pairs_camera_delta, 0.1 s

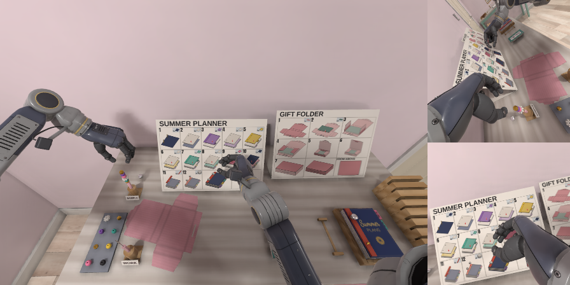R 29 84 605, -66 12 74, 41 -77 49, 13, tips 15 33 124, 24 61 126, 6 61 125, -10 40 66, -21 39 60. L -314 55 584, 0 71 71, -99 8 -8, 32, tips 15 -23 124, 24 -70 125, 7 -71 126, -10 -41 66, -21 -39 60. Base. Camera 664, 0 -71 -71

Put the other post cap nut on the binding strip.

R: position x=+0 y=+0 z=+0 rotation rx=+0.0 ry=-0.1 rz=+0.0 grip=+1 thumb thumb_x=+0 thumb_y=-1 thumb_z=+0 index index_x=+0 index_y=+0 index_z=+0 middle middle_x=+0 middle_y=+0 middle_z=+0 ring ring_x=+0 ring_y=+0 ring_z=-1 little little_x=+0 little_y=+0 little_z=+0 | L: position x=+0 y=+0 z=-1 rotation rx=+0.0 ry=+0.0 rz=+0.0 thumb thumb_x=-1 thumb_y=+0 thumb_z=+0 index index_x=+0 index_y=+0 index_z=+0 ring ring_x=+0 ring_y=+0 ring_z=+0 little little_x=+0 little_y=+0 little_z=+0 | base forward=+6 left=+12 turn_left=+0.0
